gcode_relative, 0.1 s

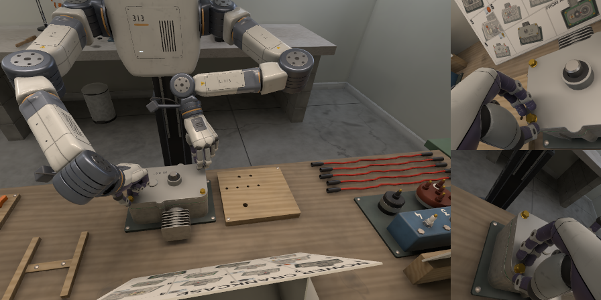R 561 -85 116, -4 1 -100, -97 26 5, 17, tips 15 30 124, 24 63 125, 6 62 125, -10 40 66, -21 39 60. L 458 101 120, 5 1 -100, -93 -37 -5, 16, tips 15 -31 124, 24 -62 126, 6 -62 125, -9 -40 66, -21 -39 59. Base. Camera 991 80 604, -76 14 -63, 16 99 3

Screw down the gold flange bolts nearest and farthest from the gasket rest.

T1 G91 G1 X0.0 Y0.0 Z0.0 A0.0 B0.0 C0.0 S17.1
T2 G91 G1 X-0.1 Y0.0 Z-1.4 A0.0 B0.0 C0.0 S16.2
